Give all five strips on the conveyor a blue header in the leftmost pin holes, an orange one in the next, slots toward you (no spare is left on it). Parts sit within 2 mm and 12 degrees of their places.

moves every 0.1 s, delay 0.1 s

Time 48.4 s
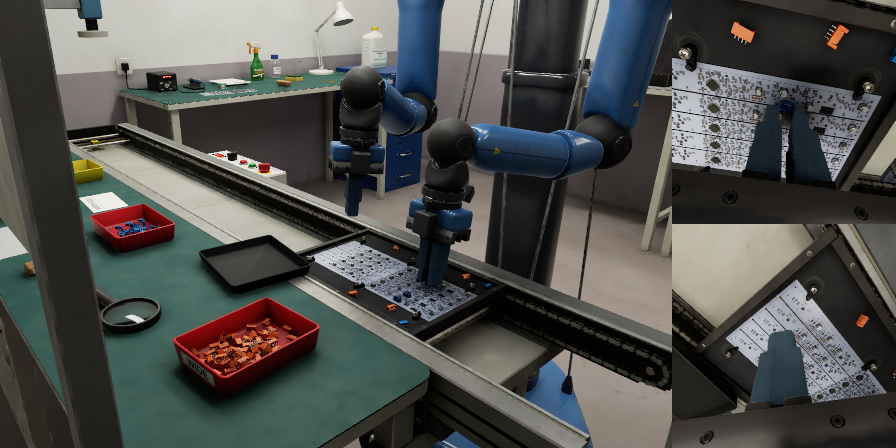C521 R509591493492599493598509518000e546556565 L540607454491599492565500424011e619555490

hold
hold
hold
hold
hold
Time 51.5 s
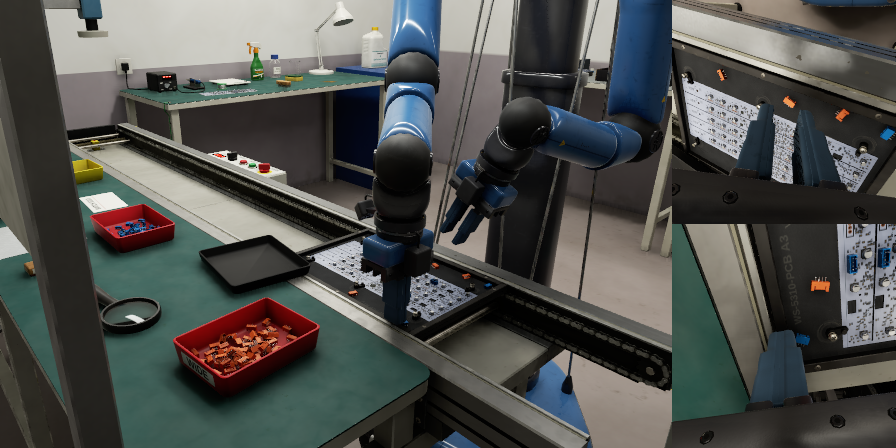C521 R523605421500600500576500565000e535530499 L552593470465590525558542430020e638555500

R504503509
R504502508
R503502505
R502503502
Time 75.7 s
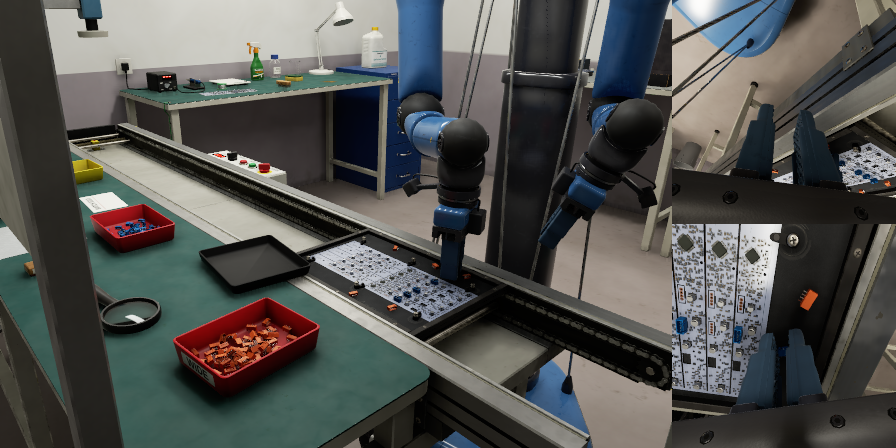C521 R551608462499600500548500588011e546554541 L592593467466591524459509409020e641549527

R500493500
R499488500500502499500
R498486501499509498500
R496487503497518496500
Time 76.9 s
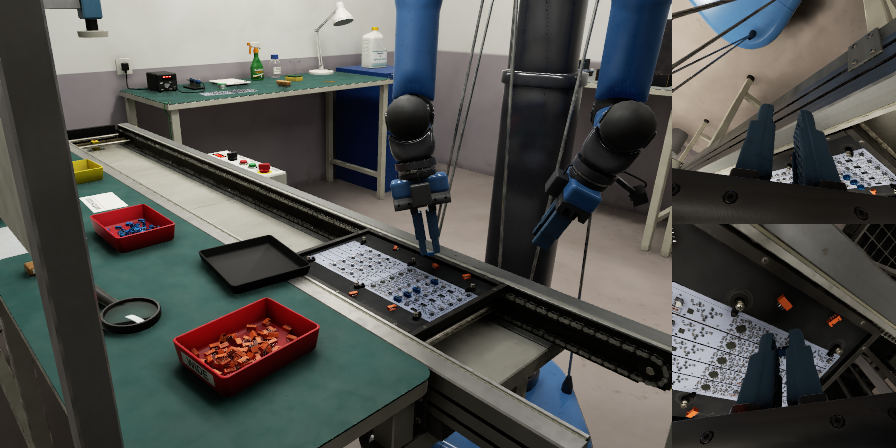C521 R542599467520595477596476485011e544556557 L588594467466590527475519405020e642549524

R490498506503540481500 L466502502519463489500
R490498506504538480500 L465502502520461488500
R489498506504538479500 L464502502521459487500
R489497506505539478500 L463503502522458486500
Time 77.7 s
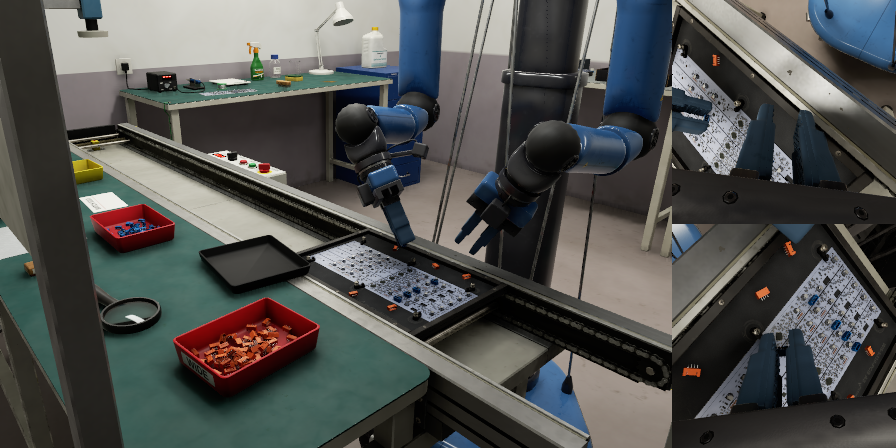C521 R532597473541578453484456412011e549555569 L554597469462583541586548482020e635555499

R489497507511535469500 L459503502526458481500
R490498506512532470500 L460503502526459480500
R491498505511526474500 L462502503524463481500
R493498504508518481500 L467501506519471484500
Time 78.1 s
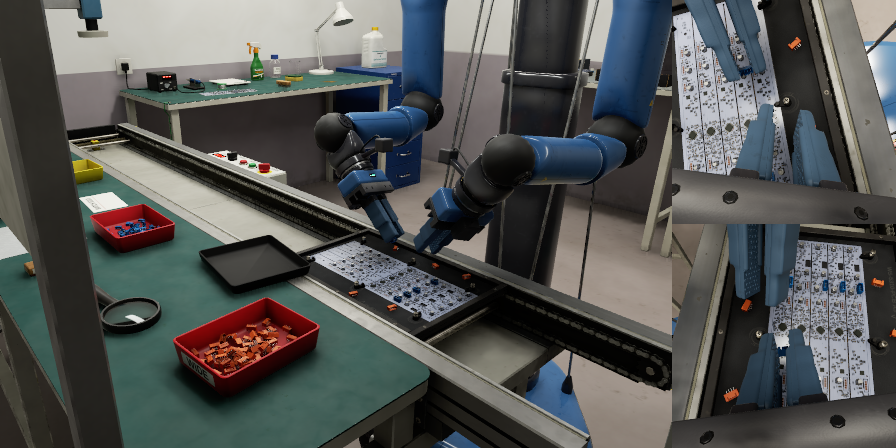C521 R527596476549567444432490428011e551555569 L536598470459578547586515549020e624556490

R496499502504511489500 L475501507513480489500
R499500501502505495500 L486501506506490495500
L494500505502496499500
hold
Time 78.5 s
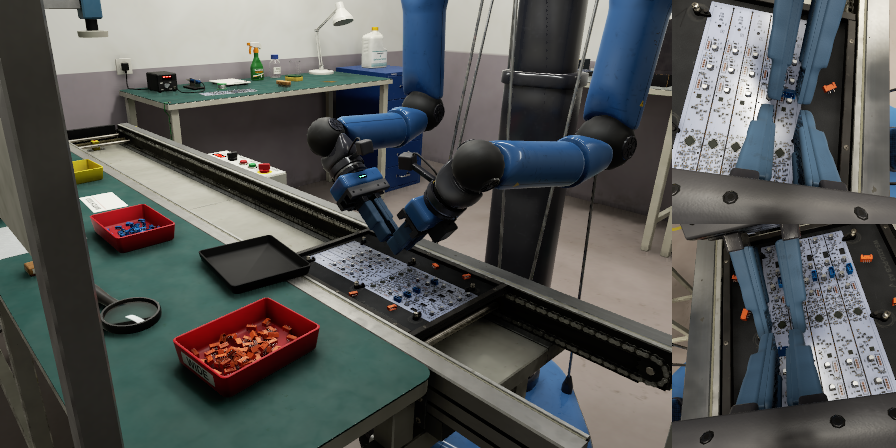C521 R526596476550564442424501435011e551555569 L529599473458577549576500565020e620555488

L500499501500500500500
hold
hold
L499500500
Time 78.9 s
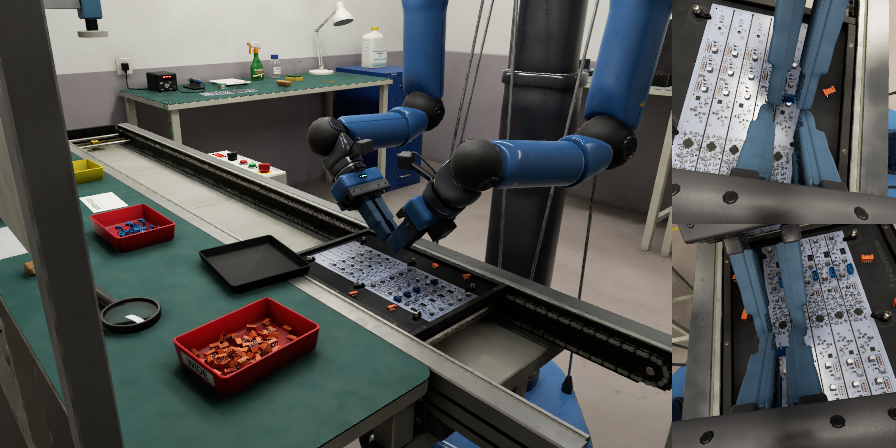C521 R526596476550564442424500435011e551555569 L529598473458576549576499565020e620555488

L499500501
L498501503
L498501504
L498501503500501500500
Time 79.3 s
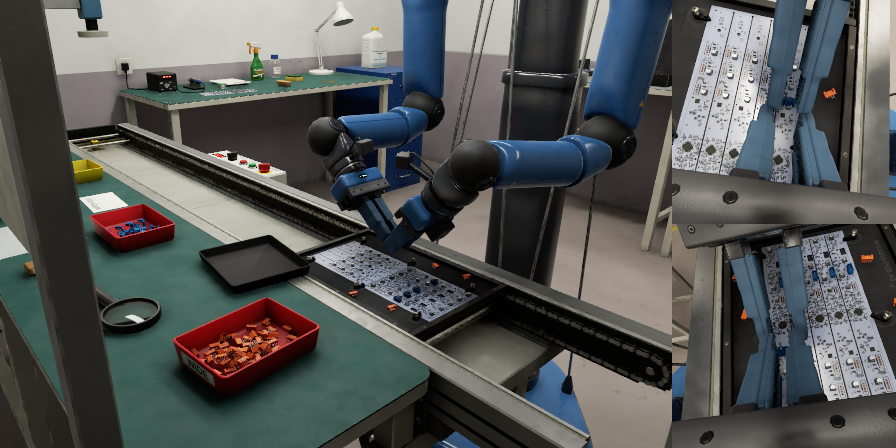C521 R526596476550564442424500435011e551555569 L528599474458576549576499565020e620555488

L499500501500501500480
hold
L500500500
hold
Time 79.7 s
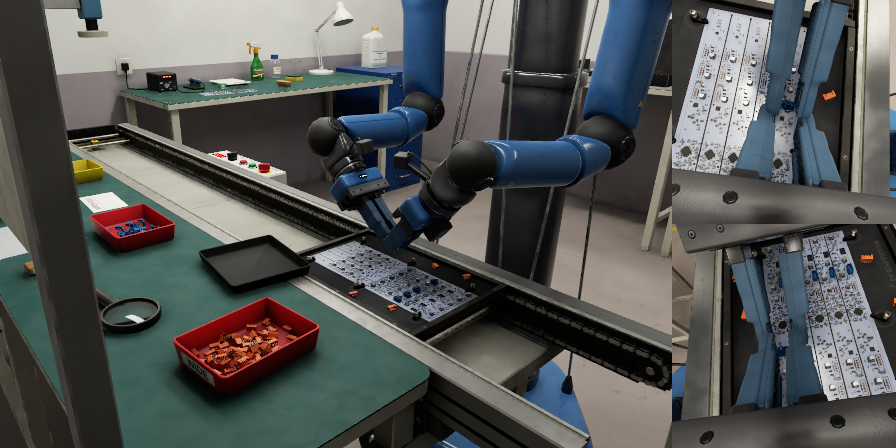C521 R526596476550564442424500435011e551555569 L527599474459576549576499565012e619555488

hold
hold
R500499500500500500510
R500499500500500500509
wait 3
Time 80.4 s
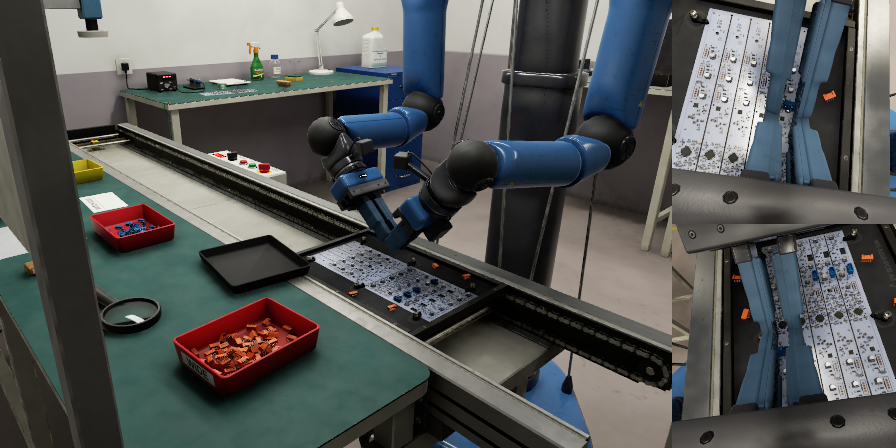C521 R526595476550564442424500435021e551555569 L527599475459576549576499565011e619555488

R500500500
hold
R499499501 L501499499499501501500
L503499497497504502500
R499498503500498503500 L505500495492512506500
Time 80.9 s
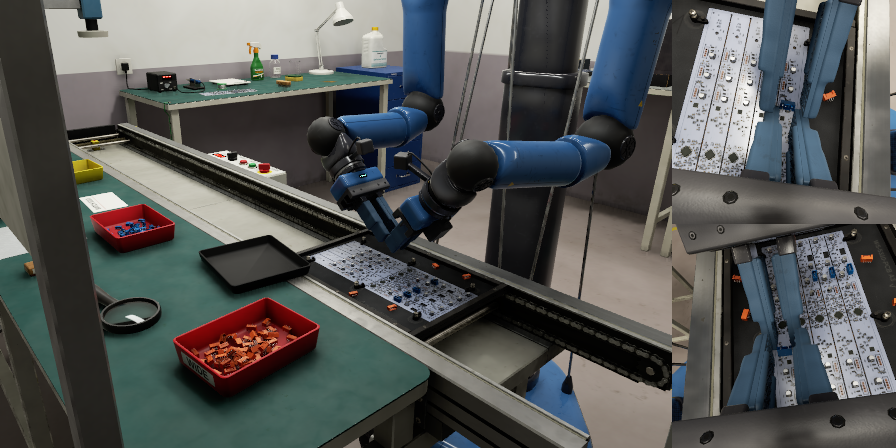C521 R526595476550564442424500435020e551555569 L528599474459577549577501564011e620555488

R498498505500496506500 L505501493487522510500
R498498507501492511500 L505501492481531513500
R499498509501488516500 L505500493478538516500
R500500511502484521500 L504500493477542517500
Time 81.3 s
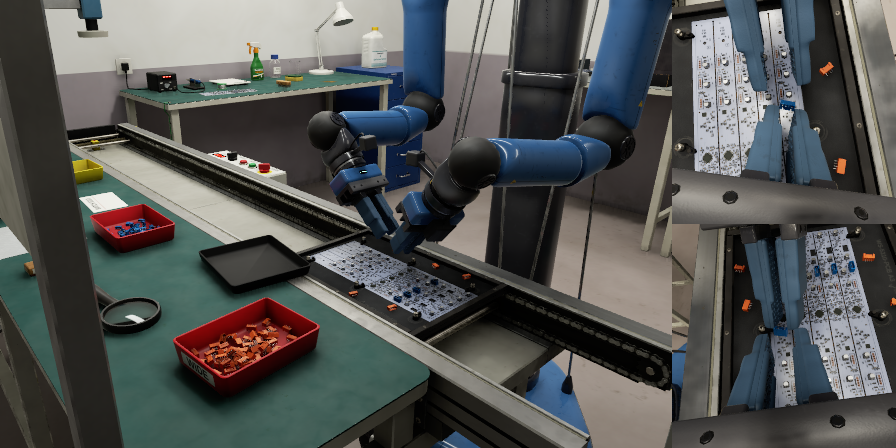C521 R525595478547569446429494430020e551555569 L530599472463580547591522536011e619555488

R500501513503480524500 L504501493478543517500
R500501513504477524500 L505501493479544516500
R500501512506475524500 L505501493480545515500
R500502512507474523500 L504501493481546514500
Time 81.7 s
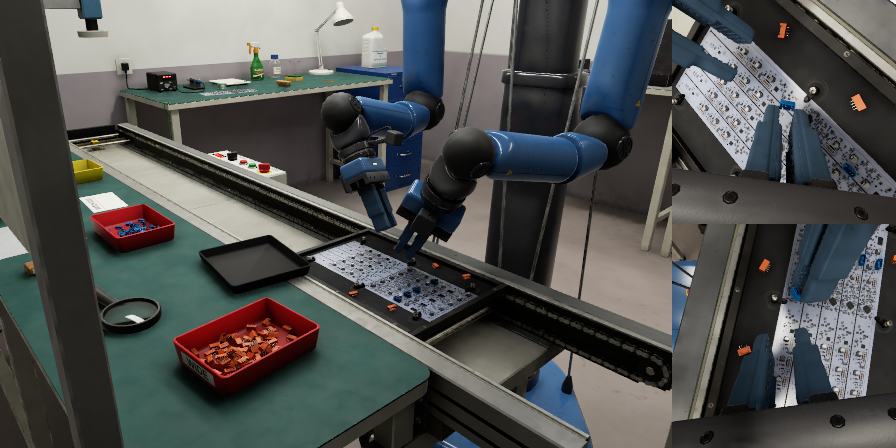C521 R525595484534585461458477412020e551555571 L532599468470586540582545465011e617555487

R500502513508474521500 L504501493482546513500
R499501513510473519500 L505500493483547512500
R500501512511473517500 L505500493484547511500
R500501510510476514500 L504501493485548511500
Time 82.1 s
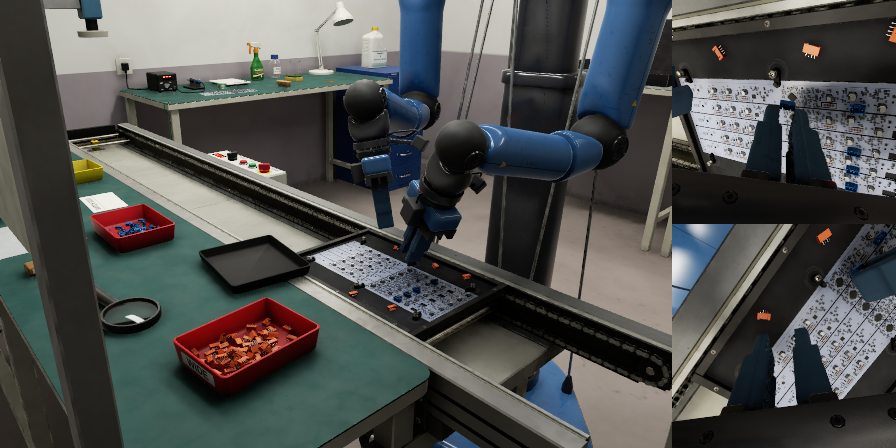C521 R525596489515597482504482402020e549555570 L534600465478591534527539412011e615555486

R500501509509480510500 L505501494486549510500
R500501507507486507500 L505501494487549509500
R500500504504492504500 L504501493488549508500
R500500502502496502500 L504501493490550507500
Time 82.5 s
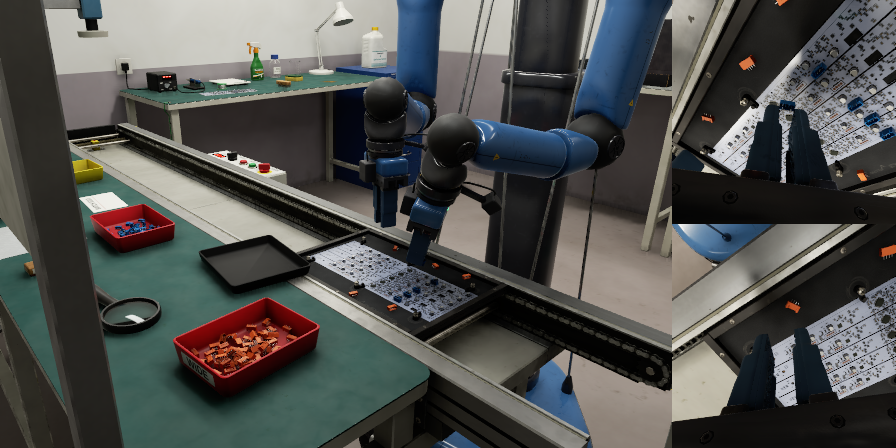C521 R525596493501600499536499407020e547556568 L536600462488596526447516417011e612554485

L504501493491550506500
L505500493492551505500
L505500493492551504500
L505501493494551504500
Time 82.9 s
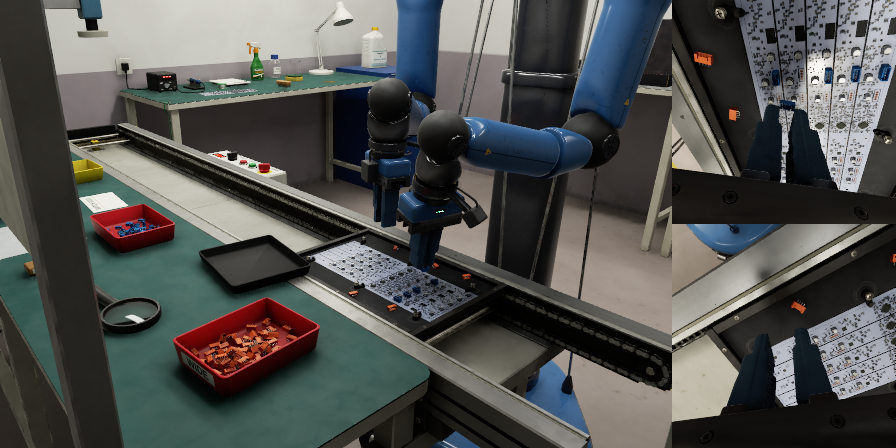C521 R525596494500600500539500408020e547556568 L538601459496598520406503467011e611554484

L504501493495551503500
L504501494496550501500
L504502494498547500500
L503505495499538500500
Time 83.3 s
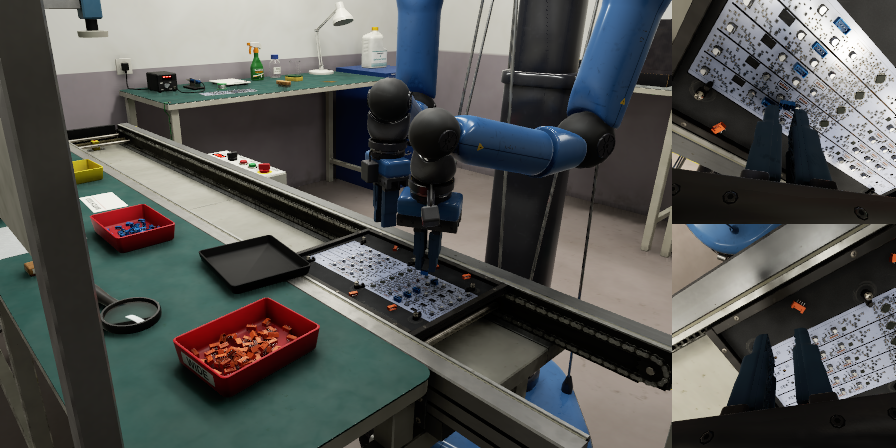C521 R525596493500600500538500408020e546556568 L540601456504599512409499542011e608553484

L502508496499526500500
L502508498500513500500
L501506500500504500500
L500503501500501500500
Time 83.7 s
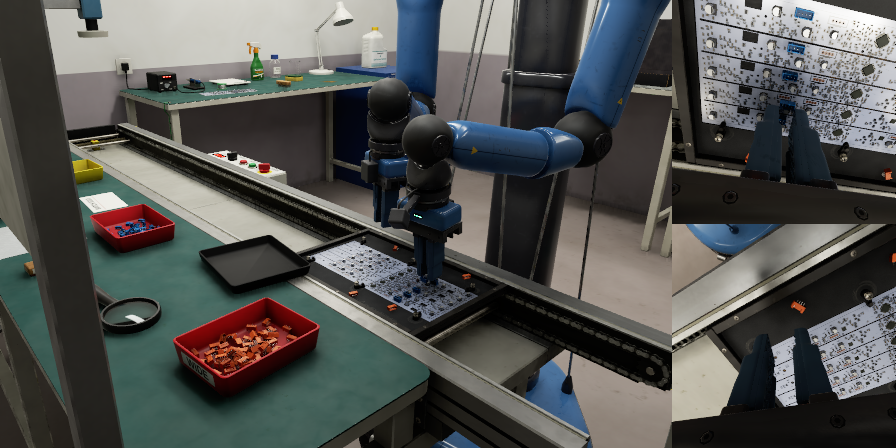C521 R525596493500600500538500408020e546556568 L541605455509599508434500575011e608553484

L500501500
hold
hold
L500501500
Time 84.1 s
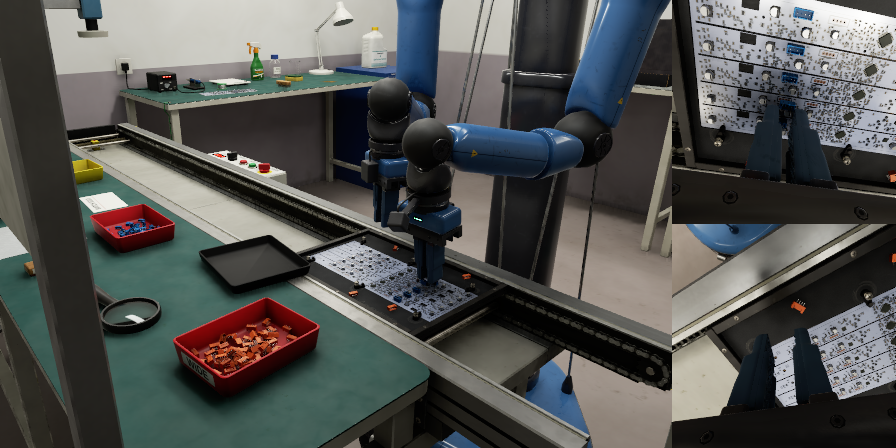C521 R525596493500600500538500408020e546556568 L541605455509599508435500576011e608553484

L501502499
hold
L501501499
L501501500
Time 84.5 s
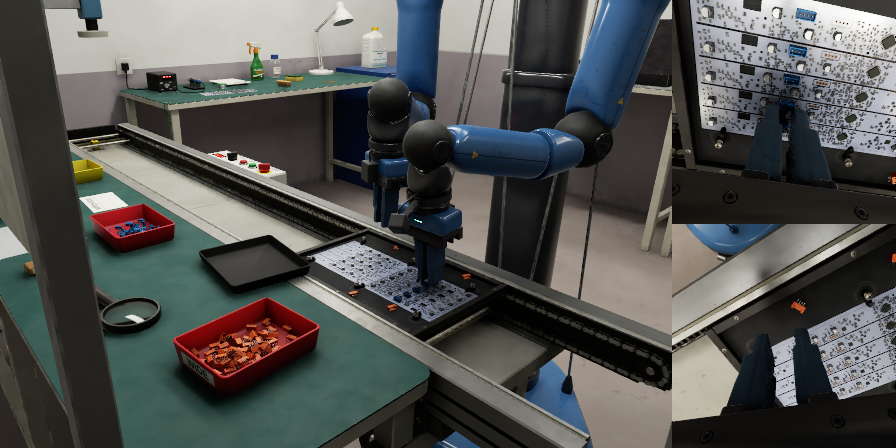C521 R525596493500600500538500408020e546556568 L541606454509599508435500576011e608553484

L501501500
L500502500
L500502500
hold
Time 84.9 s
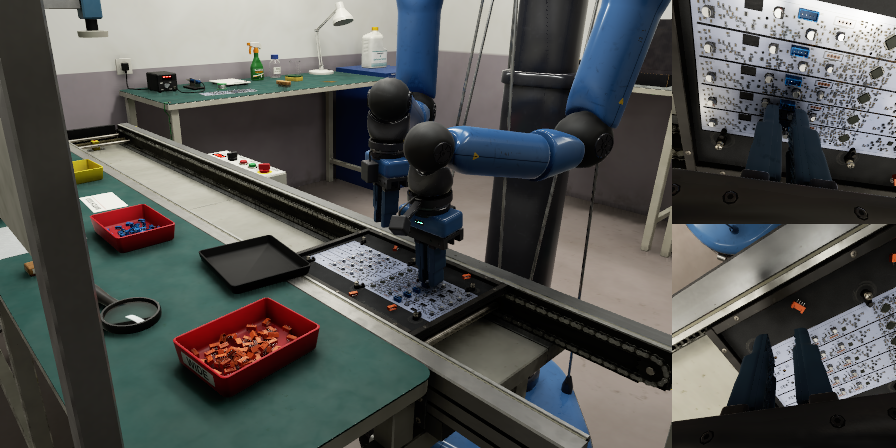C521 R525596494500600500538500408020e546556568 L541607454509599508435500576011e608553484

hold
L500500500500500500510
L500500500500500500505
hold
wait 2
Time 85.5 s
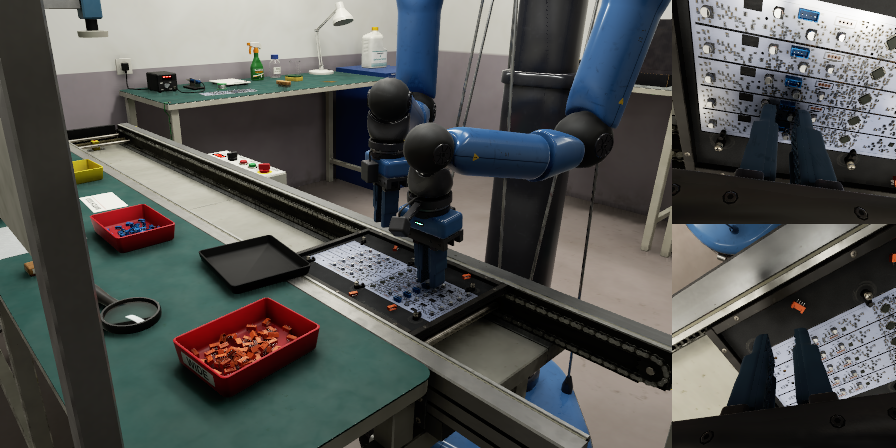C521 R525596493500600500538500408020e546556568 L541607454509599508435500576016e608553484

hold
L500499500
L500498500
L500495500
L500491500500499500500
L501488499500493500504
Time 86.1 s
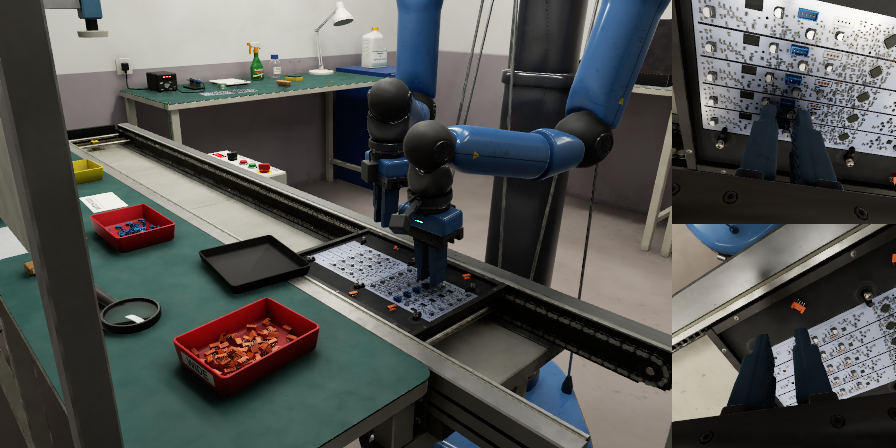C521 R525596493500600500538500408020e546556568 L541605454509599508435500576016e608553484

L503486497501484501500
R503500497 L505487494502473502500
R508502491 L507490491503462502500
R516504481 L508493489504455502500
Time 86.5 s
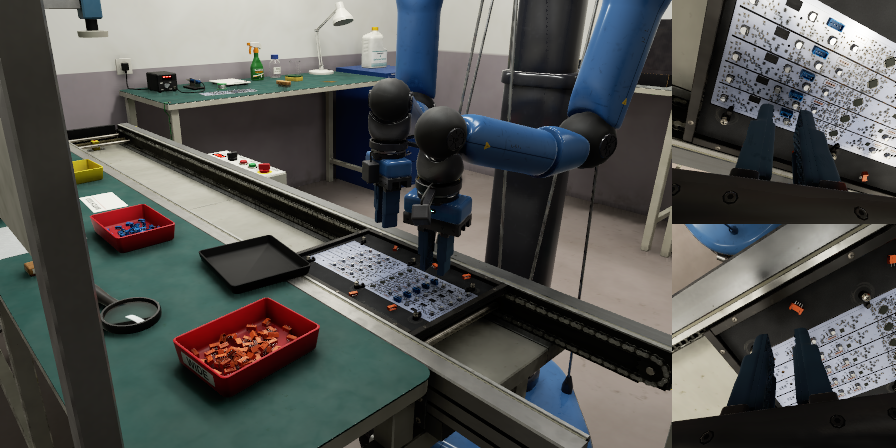C521 R526596493500600500538500408020e546556568 L543600452504599512414497551020e609553483

R526506470 L508494489506453501500
R532508464 L508494489508453500500
R532510462 L508494489510453499500
R527511467 L508494489511452498500
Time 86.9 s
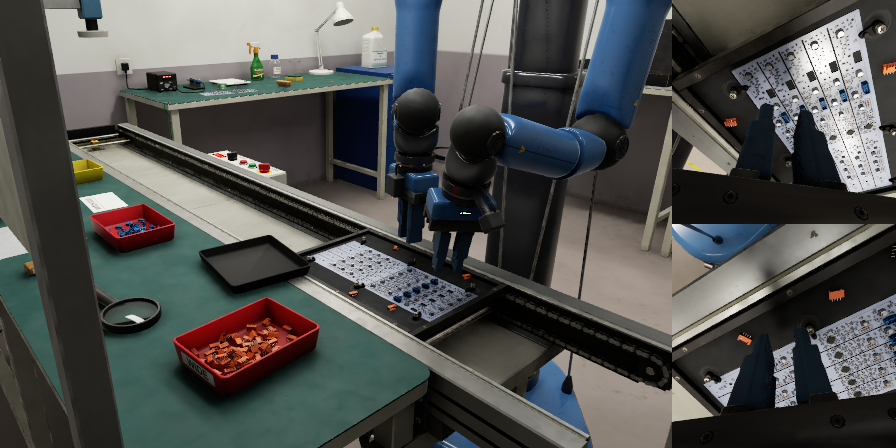C521 R539600477499600500538501408020e544556555 L547597447489597522404495474020e615554483

R519512478 L508494489512453496500
R510511489 L508494490514455496500
R504508496 L508494491515458495500
R501504499 L506495492513465495500
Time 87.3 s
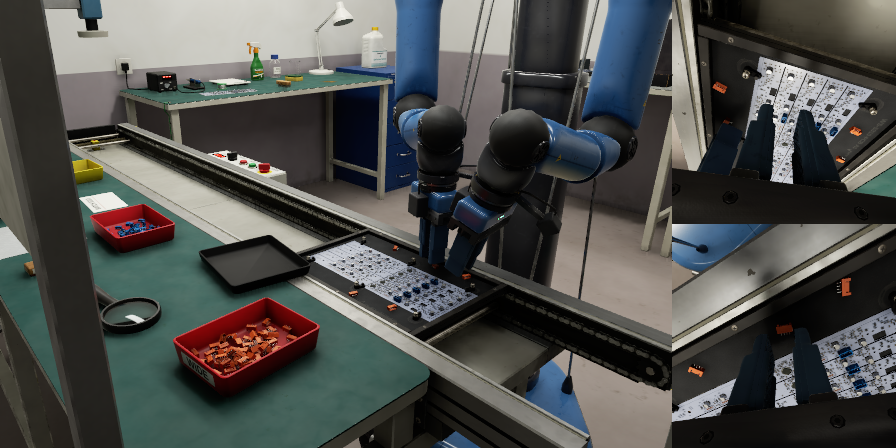C521 R544605471499600500538500408020e545555550 L550594442478593529436509423020e617554482

R500502500 L504497494509476496500
L503499496505487498500
L501499499502495499500
hold
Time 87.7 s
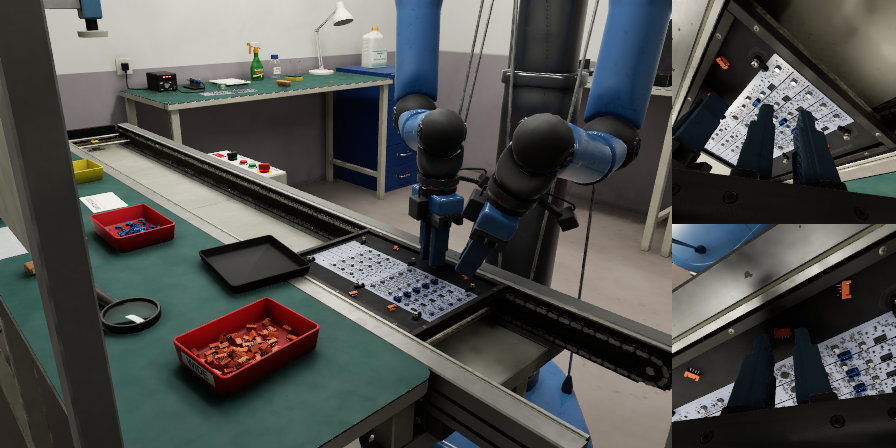C521 R544605471500600500538500408020e545555550 L552593440472591532464521409020e618555482

hold
hold
R500501500
R500502500
R500504501
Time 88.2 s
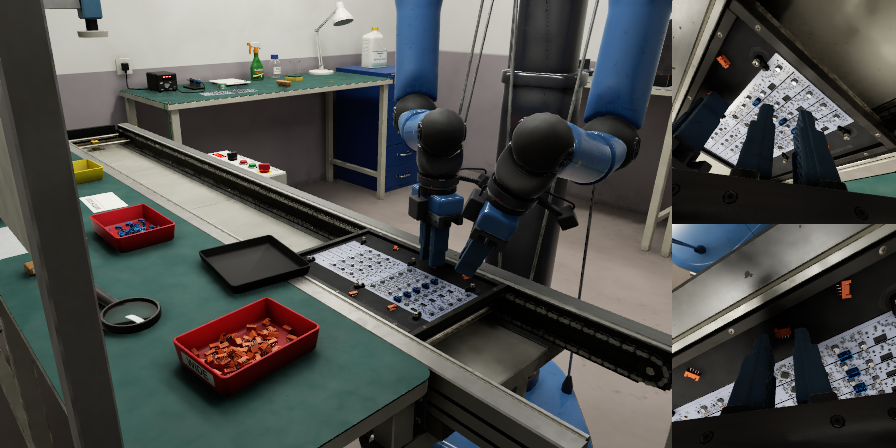C521 R544606471500600500538500408020e545555550 L551593440473591532464521409020e618554482

R500505501
R500504500
R500502500500499500480
hold
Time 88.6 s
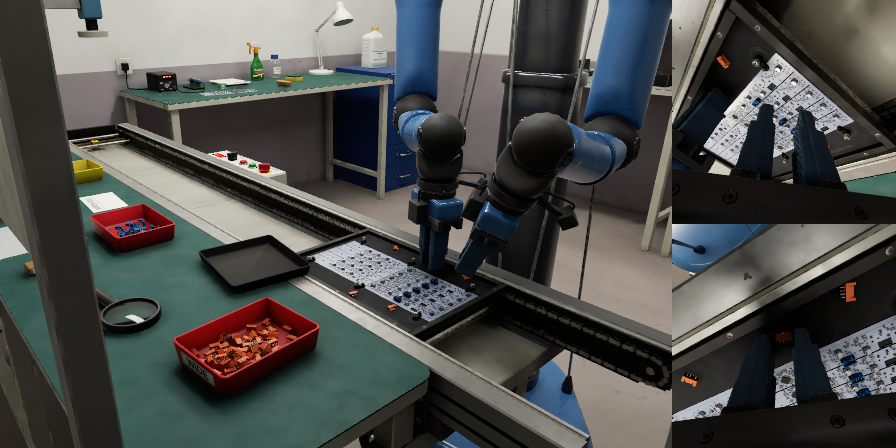C521 R544608471500600500539500408020e545555550 L551593440473591532464521409020e618554481

R500500500500500500500
hold
hold
R500499500
R500497500 L500500500500499500500
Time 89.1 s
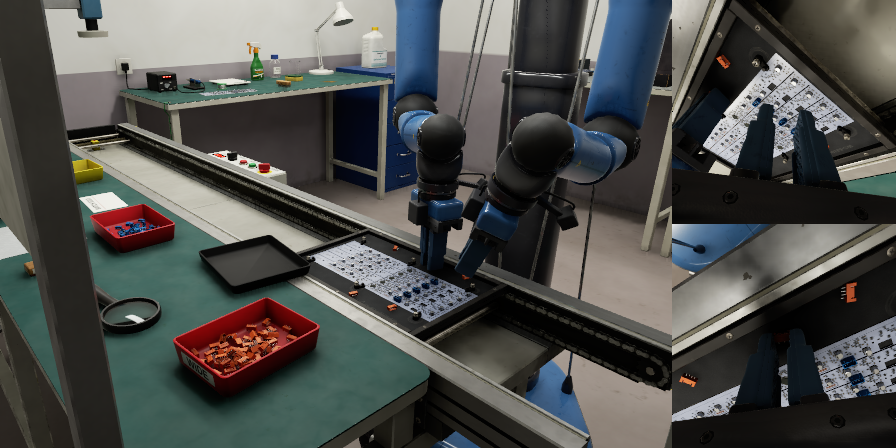C521 R544608471500600500539500408013e545555550 L551593440473591532464521409020e618554482

R500493500 L498500503503493498500
R500490500500501499500 L496501507506485496500
R497488501497506497500 L492502512510474492500
R493487503494512494500 L489502517515464489500
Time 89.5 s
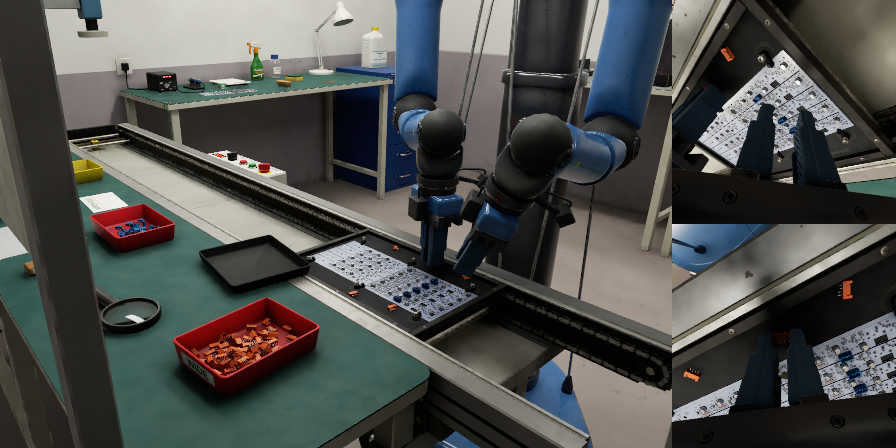C521 R544604471501600499537499407013e544555551 L550594442472590533481528406020e618555482

R488489505490521489500 L487503519518459487500
R484493507488529483500 L486503520519456485500
R481496508488533479500 L486503521520456484500
R480497508489535476500 L487503521521456484500
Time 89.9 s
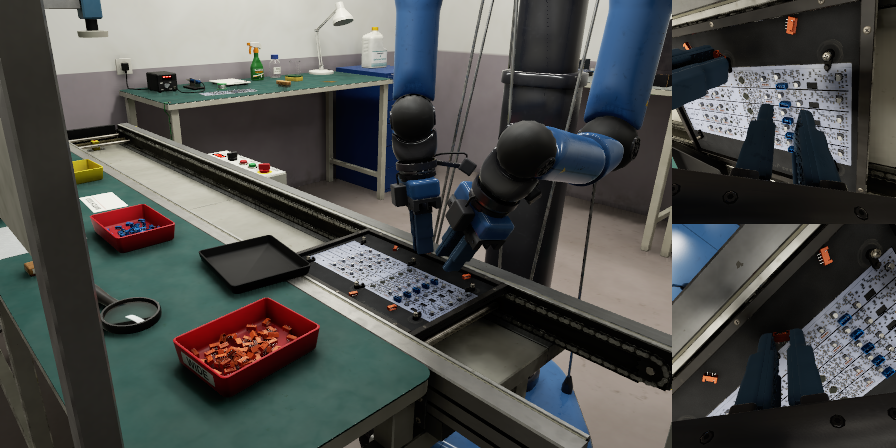C521 R539601473515598484507483402013e544556560 L545595449468587537537548420020e619555484

R480497507491534472500 L487503520521456483500
R480497507492532470500 L487503520522457482500
R481497507495529470500 L487503520523458482500
R483497506497524471500 L486503520523459482500
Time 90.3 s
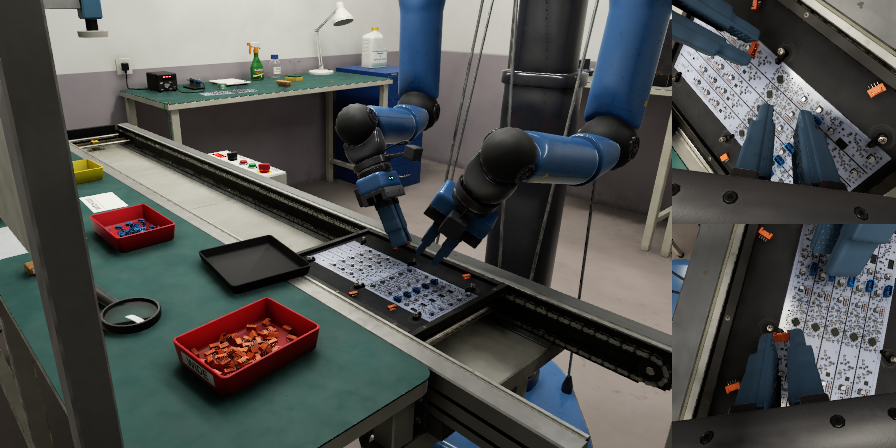C521 R530599476538582457450479416013e549555569 L539596459464583542585548478020e620555486

R487498504498517478500 L486503520523460481500
R492499503499510486500 L487503520523461481500
R497499502500505493500 L487502519519468484500
L488501517514477488500
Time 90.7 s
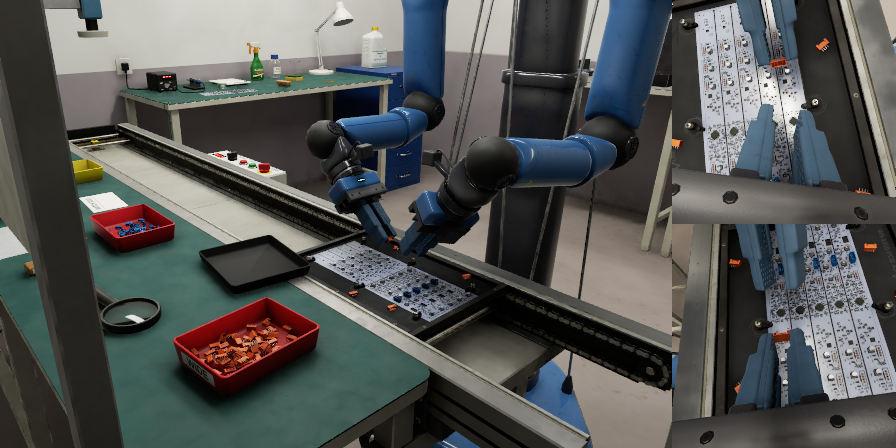C521 R524598478550564442424500435013e552555569 L532598468459578547585513551020e621555488

L490500513508487493500
L493500508
L497500503501499500500
hold
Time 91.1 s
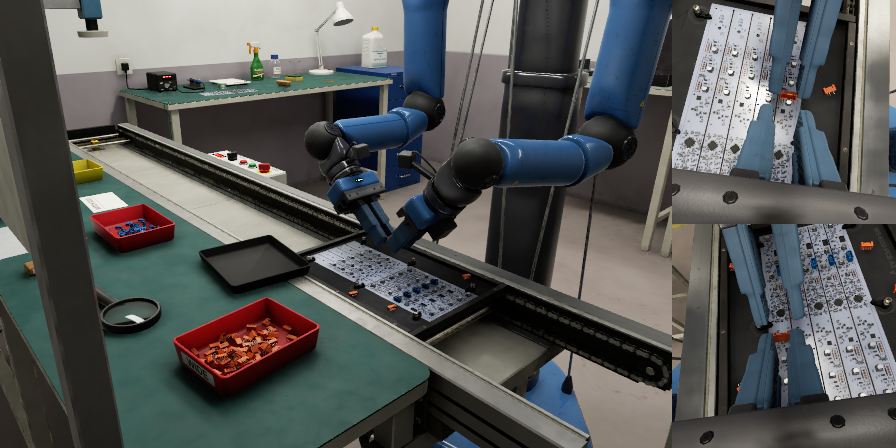C521 R524598478550564442424500435013e552555569 L528598473458577548576500565020e620555488

R500500500
hold
L500500501
L499500501
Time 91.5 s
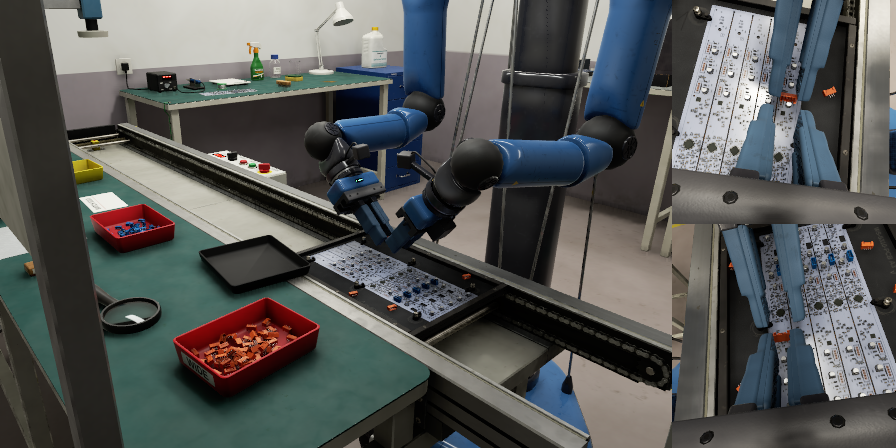C521 R524598478550564442424500435013e552555569 L528598473458577549576500565020e620555488

L499500502
L498501502
L498501503
L498501503
